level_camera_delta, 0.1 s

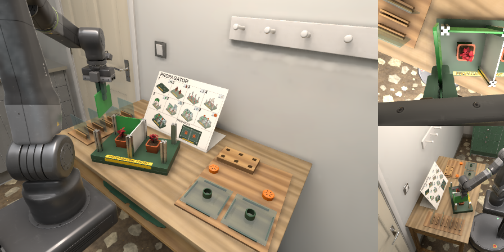R -340 355 837, 0 100 1, 99 0 -11, 3. Base. Camera 600, 2 50 87, 100 -4 0

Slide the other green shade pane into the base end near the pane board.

R502517473499513499497 B500500500
